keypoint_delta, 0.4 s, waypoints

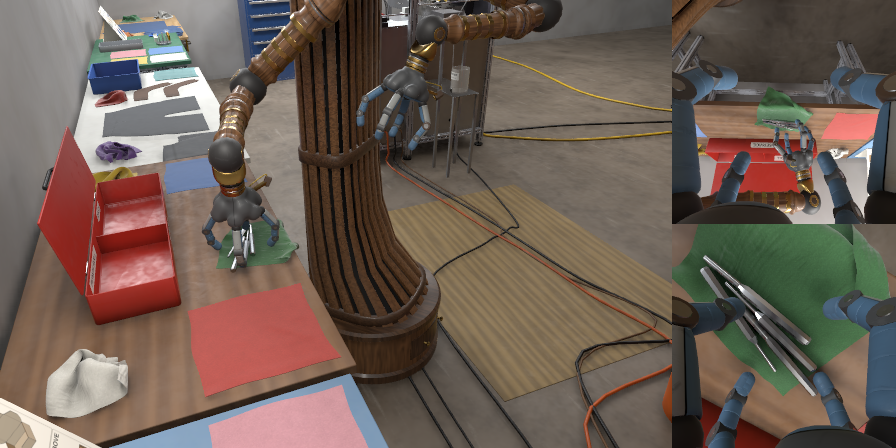R -270 712 1124, -1 98 21, 7 21 -98, 120, tips 0 -70 179, 70 0 179, 0 70 179, -70 0 179. L 126 489 1326, -41 90 -17, 86 31 -41, 139, tips 0 80 179, 79 0 179, 0 -79 179, -79 0 179. Base. Camera 1599, -2 51 86, 100 3 0

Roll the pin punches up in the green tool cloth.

R499499505500502495499499504t500500500i500500500m500500500r500500500 L500500500495500502503502498t500500500i500500500m500500500r500500500 B500500500
